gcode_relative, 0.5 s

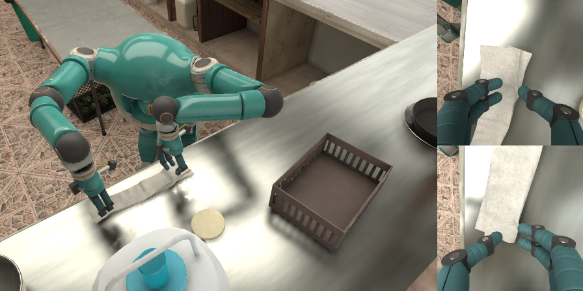R 609 18 54, -1 -1 -100, 55 84 -1, 22, tips 0 -20 145, 12 19 147, -12 19 147. L 443 190 55, -1 -1 -100, 57 82 -1, 22, tips 0 20 145, 12 -19 146, -12 -19 146. Camera 1063 427 816, -69 -11 -71, -15 99 0

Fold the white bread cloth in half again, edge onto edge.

T1 G91 G1 X-5.9 Y-25.1 Z1.7 A0.0 B-0.1 C-11.0 S21.8
T2 G91 G1 X-38.2 Y3.4 Z2.6 A0.0 B-0.2 C-9.1 S22.3
